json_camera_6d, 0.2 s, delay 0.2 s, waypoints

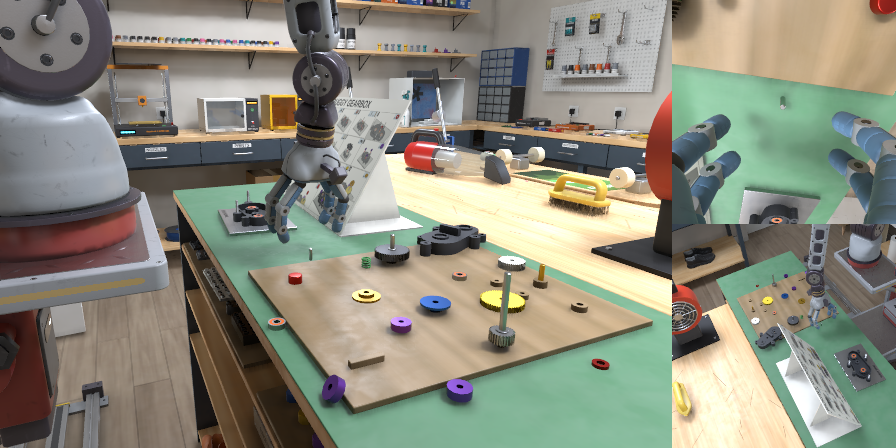R -53 2 843, -13 89 44, -82 15 -54, 87, tips 18 -53 147, 18 49 147, -18 49 147, -18 -49 147. Base. Camera 289, 0 -96 -27
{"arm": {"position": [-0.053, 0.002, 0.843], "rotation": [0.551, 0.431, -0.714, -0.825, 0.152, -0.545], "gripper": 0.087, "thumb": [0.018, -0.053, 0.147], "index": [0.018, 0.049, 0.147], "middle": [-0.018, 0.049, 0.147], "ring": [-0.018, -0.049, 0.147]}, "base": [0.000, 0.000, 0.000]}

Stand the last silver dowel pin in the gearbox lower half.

{"arm": {"position": [-0.056, 0.002, 0.841], "rotation": [0.718, 0.314, -0.621, -0.688, 0.190, -0.700], "gripper": 0.070, "thumb": [0.018, -0.046, 0.147], "index": [0.018, 0.038, 0.147], "middle": [-0.018, 0.038, 0.147], "ring": [-0.018, -0.038, 0.147]}, "base": [0.000, 0.000, 0.000]}
